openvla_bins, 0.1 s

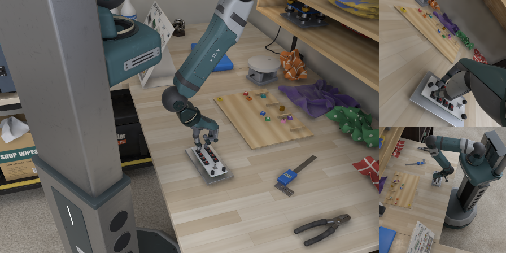R 48 63 1123, -5 81 58, 94 -16 30, 5, tips 13 29 126, 16 54 125, 7 44 74. Base. Camera 761, 2 -81 -59

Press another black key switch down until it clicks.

128 123 124 128 128 128 0 128 129 127 128 128 128 128 128 128 128 128 128
